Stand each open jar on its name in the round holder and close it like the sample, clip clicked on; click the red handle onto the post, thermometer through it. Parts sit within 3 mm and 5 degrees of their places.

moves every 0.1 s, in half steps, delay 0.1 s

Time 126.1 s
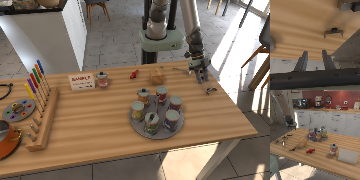C544 R590648409528583451587500549037e549527485

R547546538
R537538531
R525528521
R517516514
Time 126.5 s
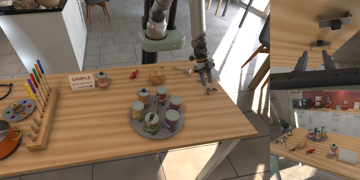C544 R601659417528583451587500549037e564531485

R509508508
R506504505
R503502501
hold
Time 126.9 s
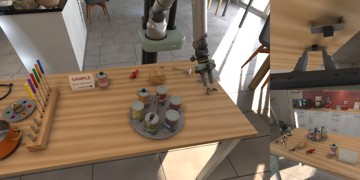C544 R603661419528583451587500549037e567532485

hold
R501510496
R503520491
R507530487
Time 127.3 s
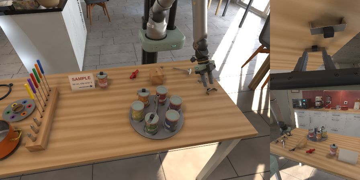C544 R603663418528583451587500549037e567533484

R507532489
R504522492
R501510497
hold
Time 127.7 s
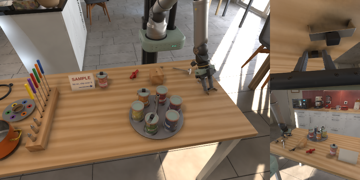C544 R605668416528583451587500549037e570538480

hold
R500500500500500500471
hold
hold
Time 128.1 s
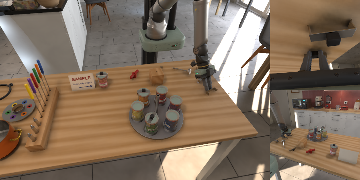C544 R605668416528583451587500549017e570538479

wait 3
R497488497503498501500
R491472492506494505500
R485456484513488509500
R473444475521480512500
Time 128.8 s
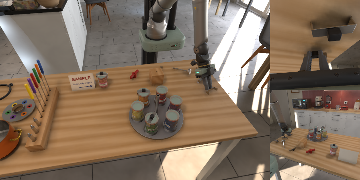C544 R604665415528584453586500551017e567536480

R462434464527472519500
R455428457530466524500
R453426456532464528500
R450428455530464530500
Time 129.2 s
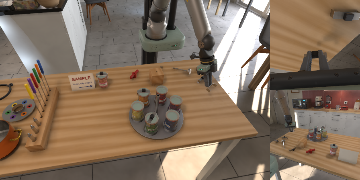C544 R596652408522594475574501567017e547534477

R450428455529464533500
R450432453526464536500
R447446450523462539500
R441462445521462542500
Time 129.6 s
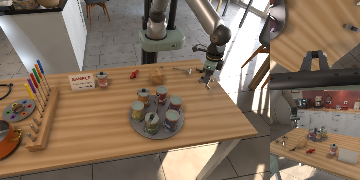C544 R585636398501600499553500585017e544540470

R435478440517464543500
R432490437515464541500
R431498433511462543500
R429502432508462546500
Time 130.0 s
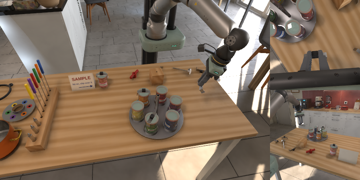C544 R571629385469595509527500596017e552554460

R429502434504462547500
R429502432502462546500
R429508434499462544500
R434514435495462544500
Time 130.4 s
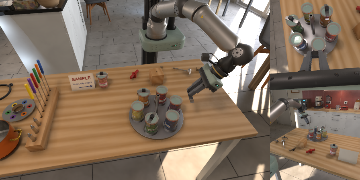C544 R555629371438579500500500600017e559569454

R440520441494466542500
R449520449492470536500
R465518463493476525500
R478512477496484514500
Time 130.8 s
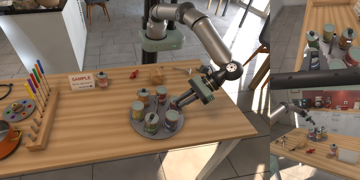C544 R541633358420557480476500597017e561575453

R490508486498492507500
R496504493497496505500
R499502498
hold
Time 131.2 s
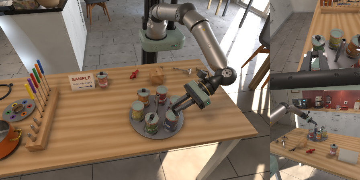C544 R538634354418550472468500595017e562576453

hold
R500506500
R498512501
R497522499
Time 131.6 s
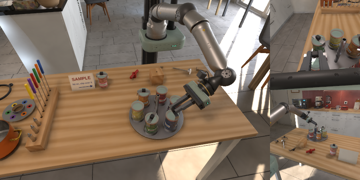C544 R538635354418550472468500595017e562576453

R500528500
R500526500
R500516500
R499516498501500496500
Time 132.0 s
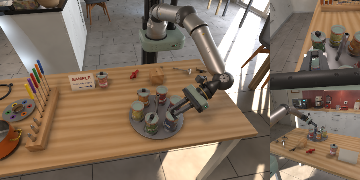C544 R538641354418550472468500595017e562579452

R497518499502500493500
R496522499504500492500
R496526499504500492500
R496528499
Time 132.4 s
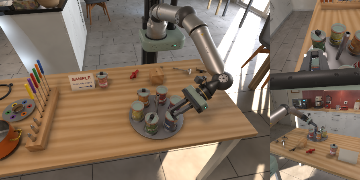C544 R538641354419552472468500595017e561579451

R496524499
R497510499500500500500
R500496500499500504500
R500490500e496496499
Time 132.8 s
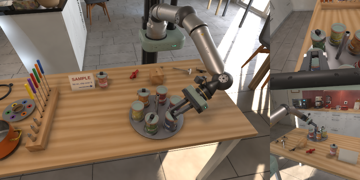C544 R538641354419551472468500595017e562579451

R500486500
R498488501499500503500
hold
hold
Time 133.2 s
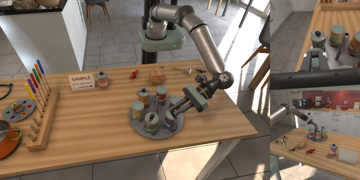C544 R538640354418551472468500595017e561578452

hold
R500504500
R500512500
R500510500
hold
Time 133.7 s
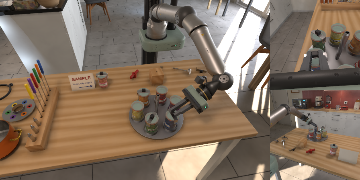C544 R538641354418550472468500595017e561579451

hold
R500502500500500500517
hold
hold
hold
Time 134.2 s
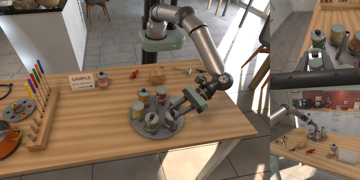C544 R538641354418550472468500595034e561579451

hold
hold
R500488500
R501472502502502499500
R507462510503508495500
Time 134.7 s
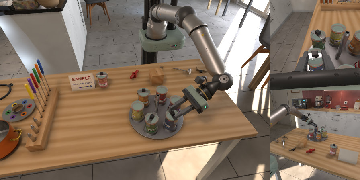C544 R538641354418550472468500595034e561579451

R517460520503514489503
R528466535504520484500
R537478551503524482500
R548488560502528480500
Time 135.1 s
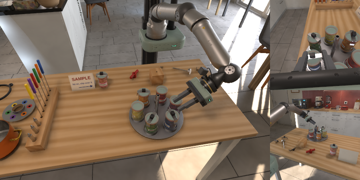C544 R542632359420557482478500597037e561575453

R552494568503530476500
R554498571502530474500
R554500573501532477500
R556502573499532477500
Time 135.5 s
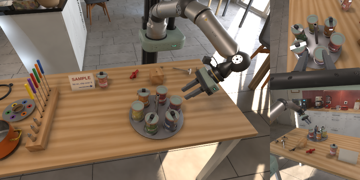C544 R553631374429570499499501600037e562567456

R556502573499530475500
R554500573497532476500
R556500573495532476500
R556502573495530476500
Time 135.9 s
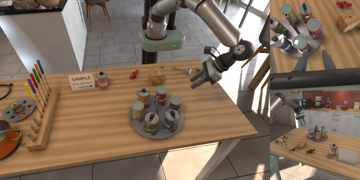C544 R565631390444582512522501598037e560557460

R554502573493530477500e476448530
R553512569491532478500
R552524566489532478500
R549536564489532478500
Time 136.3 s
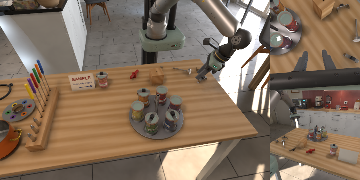C544 R577632406462591518544501590037e556546467

R547542563489530478500
R546548559487530479500
R547552559484530482500
R546552559484530482500
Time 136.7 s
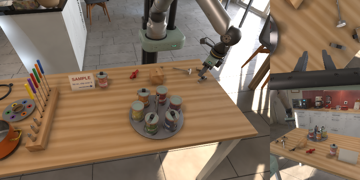C544 R588641419481597516564500577037e554538474

R543550558484530482500
R539546551485526486500
R534538544486522490500
R525528532489516491500
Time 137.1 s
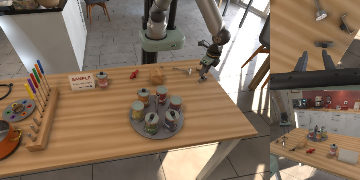C544 R597652432495600506579500561037e556533479

R514516519494510494500
R507510510497506497500
hold
R501500502
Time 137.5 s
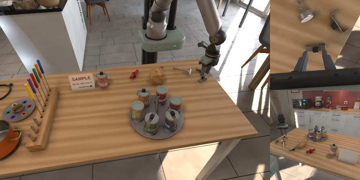C544 R601657437500600500585500553037e559532482

hold
R502500499
hold
hold
hold
